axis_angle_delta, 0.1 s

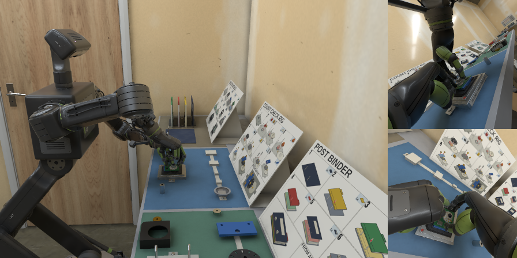R 430 -53 52, 6 -1 -100, 99 -12 6, 36, tips 15 19 124, 23 69 125, 7 71 126, -10 40 65, -21 39 59. L 428 -24 36, 43 -62 -66, -37 54 -75, 0, tips 21 -44 80, 17 -48 124, 7 -43 75, -10 -40 66, -22 -39 60. Base. Camera 446 -1166 565, 6 95 -32, 100 -6 1

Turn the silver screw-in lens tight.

right position: 0.0 0.0 0.2; rotation: 0.05 -0.04 1.00 7.4; gripper: 3.2; thumb: 0.0 0.4 0.0; index: 0.0 0.0 0.0; middle: 0.0 0.0 0.0; ring: 0.0 0.0 0.0; little: 0.0 0.0 0.1
left position: 0.0 0.0 -0.3; rotation: 0.78 0.62 0.12 0.4; thumb: 0.0 0.0 0.0; index: -0.1 -0.3 0.0; middle: 0.0 -0.1 0.0; ring: 0.0 0.0 0.0; little: 0.0 0.0 0.0
base: 0.0 0.0 0.0
